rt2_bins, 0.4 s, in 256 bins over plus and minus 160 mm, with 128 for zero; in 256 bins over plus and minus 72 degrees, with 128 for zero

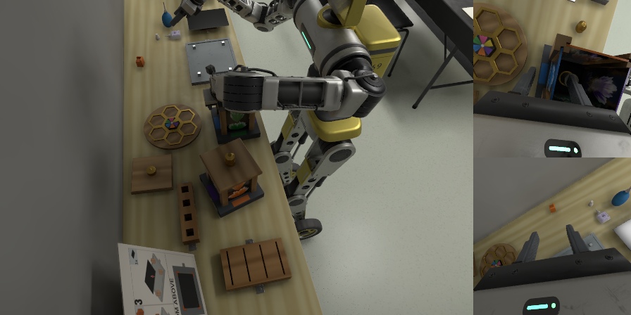R 468 -450 257, 67 -24 -71, -34 -94 0, 54. L 360 -85 125, 0 -41 -91, -100 -1 0, 62. Base. Camera 442 687 972, -10 -53 -84, -98 19 -1

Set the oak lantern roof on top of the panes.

0 128 128 128 128 128 128 129 128 128 137 128 128 128 111 128 128 128
